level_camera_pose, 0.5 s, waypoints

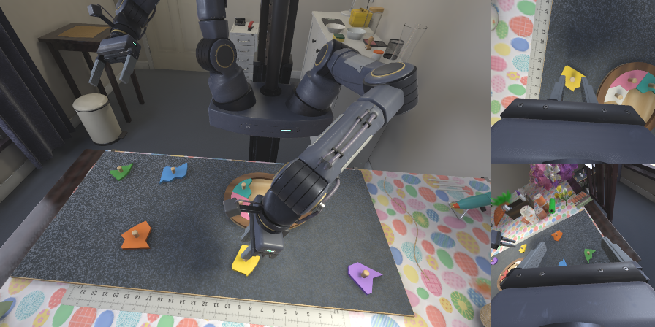R -366 299 613, -16 52 -84, -91 25 32, 110. L 16 499 238, -34 94 0, -3 -1 100, 30. Base. Camera 593, 2 71 71, 100 -3 0
R409575403484552416409525532110 L504625309466594500497499600030 B500500500

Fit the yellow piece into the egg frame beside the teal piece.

L504639310466594499497500600030
